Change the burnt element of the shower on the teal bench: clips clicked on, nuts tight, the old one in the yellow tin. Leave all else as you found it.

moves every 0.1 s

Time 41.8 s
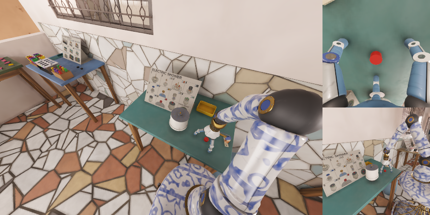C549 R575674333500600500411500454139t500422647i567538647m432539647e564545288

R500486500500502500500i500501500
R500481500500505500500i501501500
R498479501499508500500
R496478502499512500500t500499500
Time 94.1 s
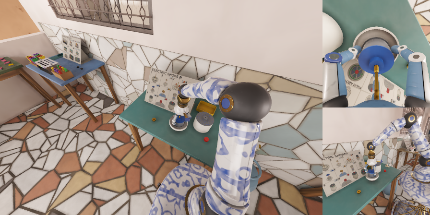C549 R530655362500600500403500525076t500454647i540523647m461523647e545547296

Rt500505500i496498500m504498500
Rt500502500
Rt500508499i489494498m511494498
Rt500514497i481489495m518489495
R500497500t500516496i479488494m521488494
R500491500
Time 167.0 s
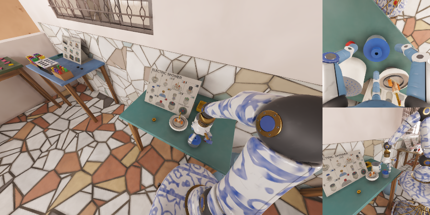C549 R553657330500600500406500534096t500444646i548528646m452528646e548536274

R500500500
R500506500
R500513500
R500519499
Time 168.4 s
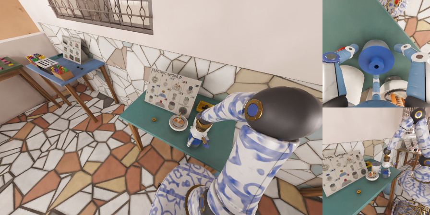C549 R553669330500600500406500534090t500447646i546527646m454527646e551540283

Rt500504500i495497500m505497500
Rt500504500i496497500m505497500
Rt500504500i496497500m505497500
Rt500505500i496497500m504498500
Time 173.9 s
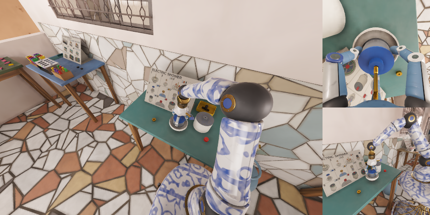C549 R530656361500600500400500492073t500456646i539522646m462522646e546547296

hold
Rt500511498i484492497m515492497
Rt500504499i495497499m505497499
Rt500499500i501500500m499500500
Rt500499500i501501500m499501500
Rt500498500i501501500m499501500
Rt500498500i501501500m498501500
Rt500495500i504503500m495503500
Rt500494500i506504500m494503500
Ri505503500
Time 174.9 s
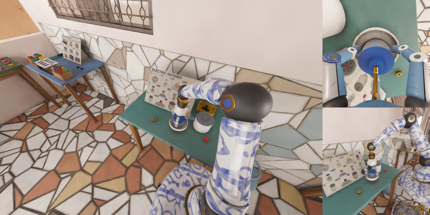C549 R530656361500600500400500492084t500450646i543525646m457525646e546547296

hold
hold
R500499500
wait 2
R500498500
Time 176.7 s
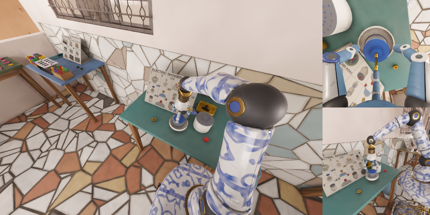C549 R530643361500600500401500489086t500449646i545526646m456525646e546543291

R496476504500493500500t500512500i489494500m511494500
R491472507499490500500t500512500i489494500m510494500
R483479513499489500500t500512500i490494500m510494500
R475492518500489500500t500510500i490494500m510494500e490509516
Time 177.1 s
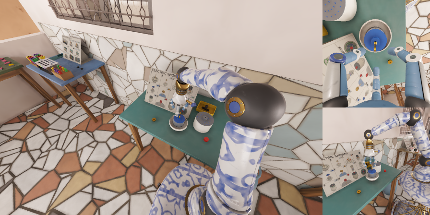C549 R524633366500600500403500475057t500465646i532519646m468518646e545543291

R468507521500487501500t500504499i495497499m505497499
R464518520500486501500t500501500i499500500m501500500
R462524517501485500500t500501500i499500500m501500500
R460527513501485500500t500507499i492495498m508495498
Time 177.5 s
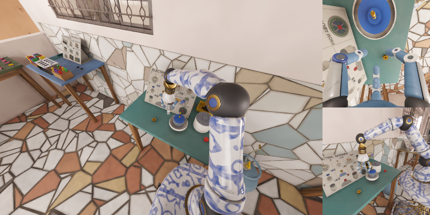C549 R509641374500600499411500455048t500468646i528517646m472517646e539551302

R458527509501485501500t500501500i499499500m501499500
R458528506501485501500t500502500i497498500m503498500
R461531503501485500500t500498501i502501501m498501501
R464534500501486500500
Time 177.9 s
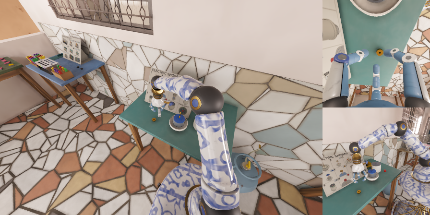C549 R492654376501600499423500436043t500470646i525515646m475515646e532560311

R472535498501486501500
R481534497500488501500
R490528498500491501500
R495520500501494500500
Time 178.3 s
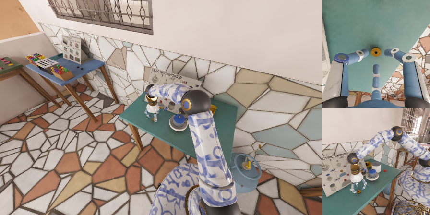C549 R484667375500600499434500425044t500470647i526515646m474515646e527568316

R499510500501497500500
hold
hold
hold
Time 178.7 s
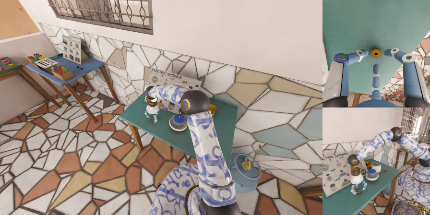C549 R484669376500600500436500424044t500470647i526515646m474515646e527569317

R500506500
R500512500
R500514500
R500513500
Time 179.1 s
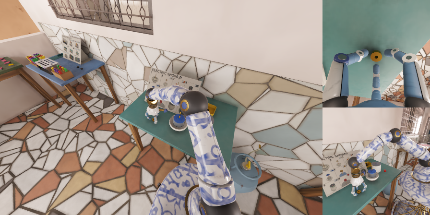C549 R484674376500600500436500424044t500470647i526515646m474515646e526571318

R500508500
hold
hold
Rt500503500i499499500m501499500
Rt500505500i497498500m503498500
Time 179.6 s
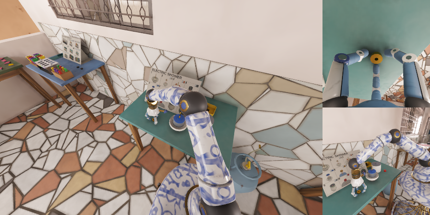C549 R484675376500600500435500424042t500471647i526515646m474515646e526572319

Rt500505500
Rt500505500i497498500m503498500
Rt500505500i497498500m503498500
Rt500505500i497498500m503498500
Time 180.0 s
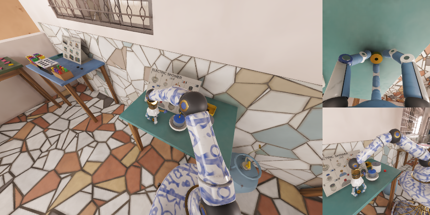C549 R484675376500600500435500424032t500478647i522512646m478512646e526572319

Rt500505500i497498500m503498500
Rt500505500i497498500m503498500
Rt500505500i497498501m503498501
Rt500501500i500501500m500501500
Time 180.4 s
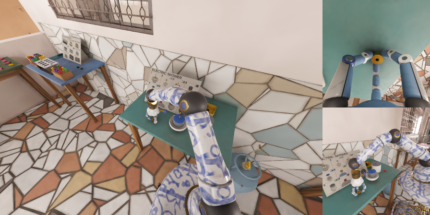C549 R484675376500600500435500424026t500482647i520511647m480511647e526572319

Rt500506497i493496496m508496496
Rt500511494i485492492m515491492
R501499499t500515492i480489489m520488489
R501494500
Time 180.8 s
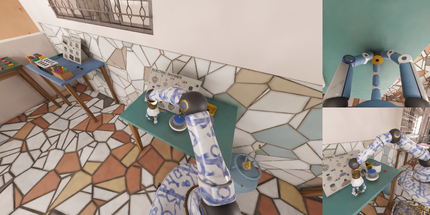C549 R484675375500600500436500424022t500484646i517510645m481511646e526572319

R500487500i483490491m520489489
R501479500
R503471499
R509461497
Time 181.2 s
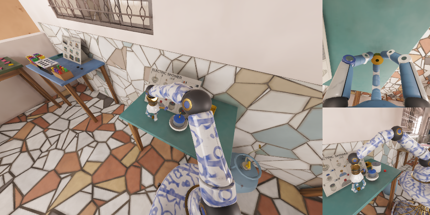C549 R485664375500600500435500424022t500484646i518510645m481511646e527568316

R516455495
R524455492500499500500
R531459491499497500500
R536465490499491500500i482492491
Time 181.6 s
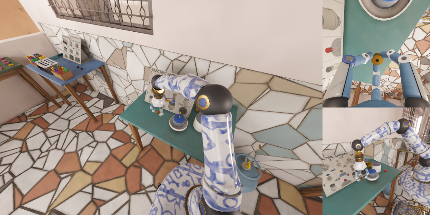C549 R496646372500600500438500421022t500484646i518510645m481511646e535557308

R538471489499485500500
R538473488500481500500
R538474488500481500500
R538474489499481499500
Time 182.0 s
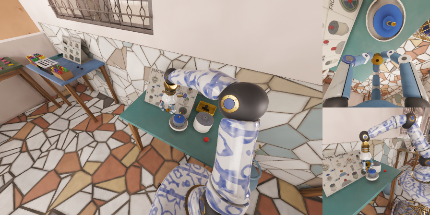C549 R512634367499600501461501408022t500484646i517510645m481510646e545548298

R538475489499482499500
R537480489499483500500
R534486490499484500500
R524499493499487499500
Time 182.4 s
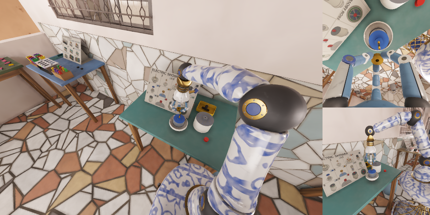C549 R527627362500600500485500401022t500484646i517510645m481510646e551543288

R514509496500491499500
R505509499500495500500
hold
R500500500
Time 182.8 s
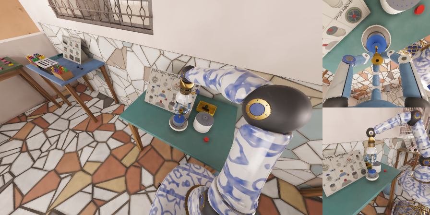C549 R530630362500600500492500400022t500484646i517510645m481510646e553542288

hold
hold
R501502502
R502505503
R502507503
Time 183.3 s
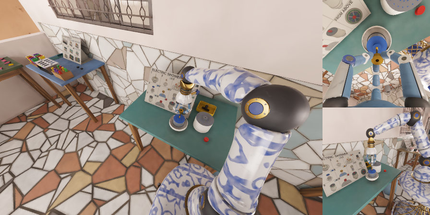C549 R530632362500600500492500400022t500484646i517510645m481510646e553543289

R501507501t499513494i483491491m521489488
R500507500
R500507500
R500506500
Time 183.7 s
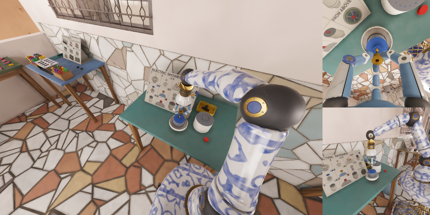C549 R530635363500600500492500400022t500484646i517510645m481510646e553544290

R500506500
hold
hold
hold
hold
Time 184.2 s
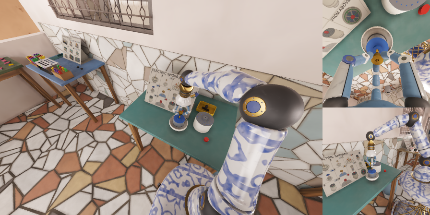C549 R530636363500600500491500400022t500484646i517510645m481510646e554544291

R501507500
R501514500
R500516500
R500516500
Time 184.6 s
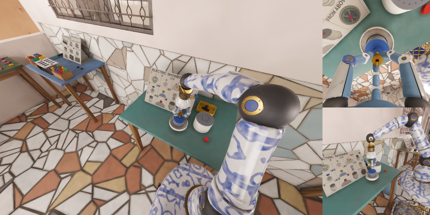C549 R530641363500600500492500400022t500484646i517510645m481510646e554545292

R500513500
R501509500
R501505500
Re496500499
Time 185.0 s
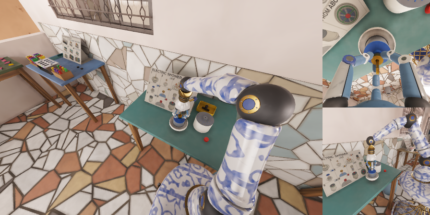C549 R530645362500600500491500400022t500485646i517510645m481510646e555546294

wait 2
R501500501
hold
R501501500
Rt499512494m522490489
hold
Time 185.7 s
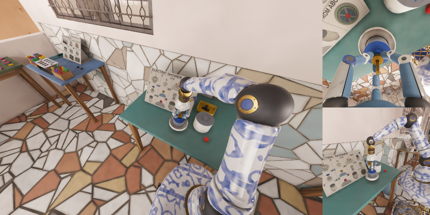C549 R530645363500600500492500400022t500485646i517511645m481511646e553546294

Rt499512494
R501501500500504500500t499512494
R501501500500522500500t499512494
R502501499500542500500t499512494
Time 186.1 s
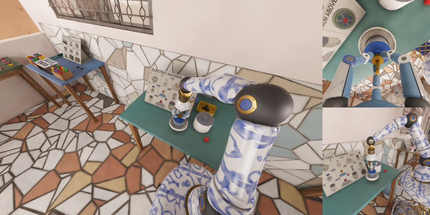C549 R530645363500600500470500405022t500485646i517510645m481512646e553546293

R502501499499552500500t499512494m521489488
R501501499499554500500t499512494i483492492
R501501499500554499500t499512494
R501501499500554499500t499512494
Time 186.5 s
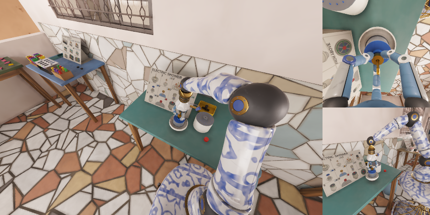C549 R531645362500600501411500454022t500485645i518510646m482512645e548544292

R500501499499554500500t499511494i482493491
R500501499499553500500t499511494m520487488
R499501499500553500500t499511494
R499501499500554500500t499511494m520487488
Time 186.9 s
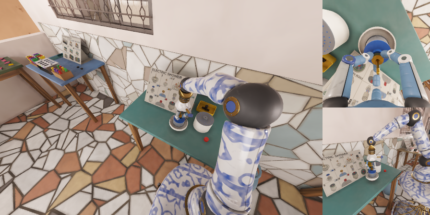C549 R530645361500600500405500531022t500484645i518509645m482511645e544544291

R499501499500555500500t499512494i481494491m521487488
R498501500500554499500t499512494
R498501501500554500500t499512494m520488488
R498501501500554500500t499512494
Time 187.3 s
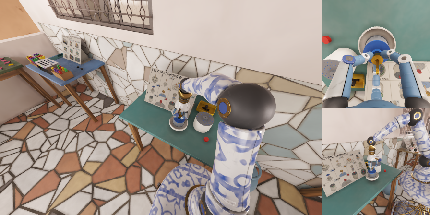C549 R530645361500600500456500590022t500484645i518509645m482511645e540543291

R498501501500554500500
R498501502500553500500
R499501502500553500500
R499501502500555500500
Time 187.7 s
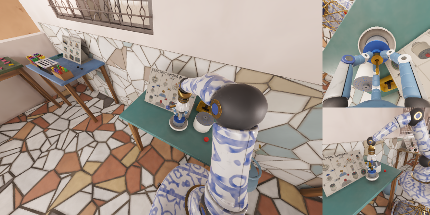C549 R529645361500600500532500595022t500484646i518509645m482510645e536543290

R499501502500554500500t499513494i482496492
R500501503500554500500
R500502503500554500500
R500502503500555499500
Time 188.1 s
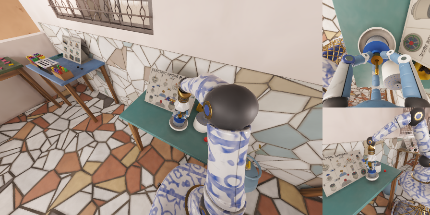C549 R529645362500600500590500543022t500483646i517510645m481509645e533544291

R501502502500554499500
R501502502500554500500t499513494i484495492m521490489
R501502502500554500500t499513494e486503501
R502502502500554499500t499513494
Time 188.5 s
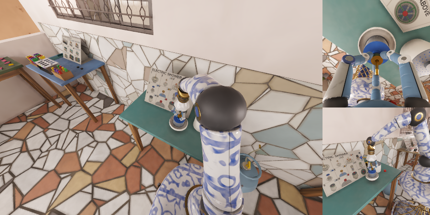C549 R529645362500600500594500466022t500484646i516510645m480509645e528545291

R502502502500553499500t499513494
R502502501500551500500t499513494
R501502501500532500500t498513494i485494493
R501502501500512500500t498512494
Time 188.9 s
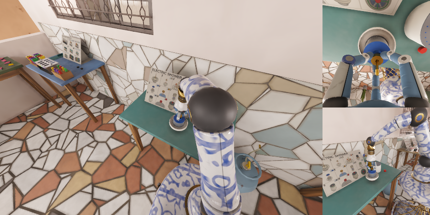C549 R530645363500600500560500420022t500484645i516510645m480510645e524546290

Rt498512494m522490489
Rt498512495
Rt499509496i488495495m517493492
Rt500503499i496498499m506497498
Rt500499500i501500500m499500500
Rt500499500i501501500m499500500
R500501500t500498500i502501500m499501500
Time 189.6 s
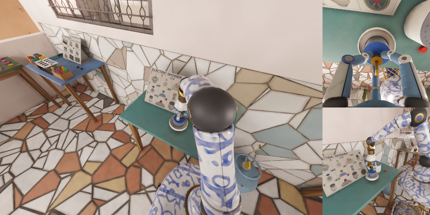C549 R530646363500600500560500420026t500483646i517511645m478511646e524546291

Rt500498500i502502500m499501500
Rt500496500i503502500m498502500
Ri502501500
Rt500495500i502501500
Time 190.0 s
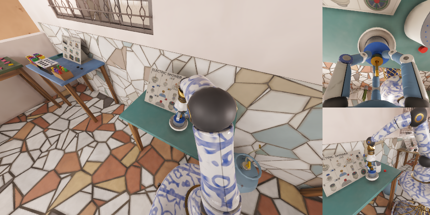C549 R530646363500600500560500420032t500478646i520513645m476513646e523546290

Rt500495500i502501501m500501500
Ri502501501m501500500
Ri502500501
R500499500500497500500t500499501
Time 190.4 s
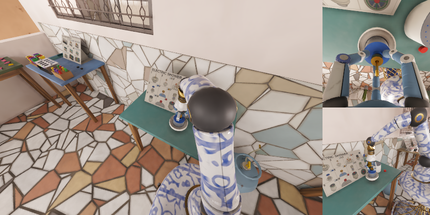C549 R530645363500600500560500420036t500474646i522513646m476513646e523546290

R500499500500479500500m500500501
R500500499500459500500
R501500499500450500500i501501500
R501500500500448500500
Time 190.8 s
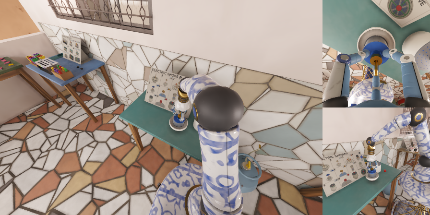C549 R530645362500600500595500468037t500473647i523513646m476513647e527545290

R500500500500449500500
R500500500500449501500
R501499499500449501500
R501499500500449501500
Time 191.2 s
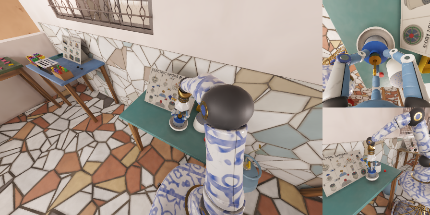C549 R530645362500600500591500542038t500473647i523514646m476513647e531544291

R500500500500448500500
R500500500500448500500
R500499499500449500500
R500500499500449501500
